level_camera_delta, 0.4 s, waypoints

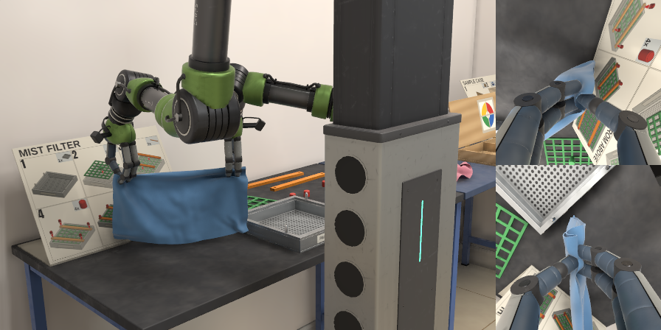R -48 370 1461, 1 100 0, 13 0 -99, 0, tips 0 -7 145, 12 5 146, -12 4 146. L -317 371 1424, 0 100 -1, -79 1 61, 0, tips 0 7 144, 12 -5 145, -12 -4 146. Base. Camera 559, -1 24 97, 100 3 0

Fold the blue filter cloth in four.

R509547436500500500500t500523486i500482490m500481490 L508546437501500500500t500479488i500515492m500517491 B500500500
